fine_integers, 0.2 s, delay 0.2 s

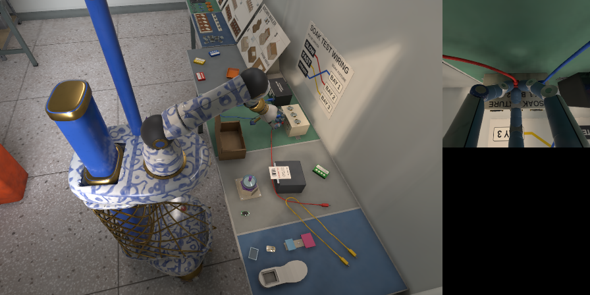R 585 314 845, 69 14 -71, 20 91 36, 3, tips 0 -14 145, 11 5 146, -3 1 141. Base. Camera 208 -567 1808, 6 60 -80, 100 -5 4
58465,31364,84452,4180,23565,3546,320,0,-1352,14546,1092,538,14558,-283,127,14113,0,0,0

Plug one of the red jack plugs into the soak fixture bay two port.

59204,31468,84421,4187,23534,3551,0,150,297,13595,-791,-1224,13044,313,-253,13711,21,5,-5
